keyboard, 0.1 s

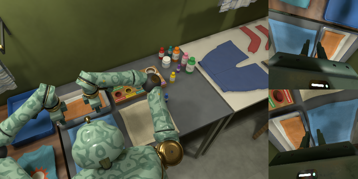R -215 828 520, 0 100 0, 39 0 -92, 25. L -371 827 456, 0 100 1, -39 -1 92, 25. Base. Camera 967, -3 80 60, 100 4 0

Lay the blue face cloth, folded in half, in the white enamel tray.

R> d1 s1 L> d1 s1
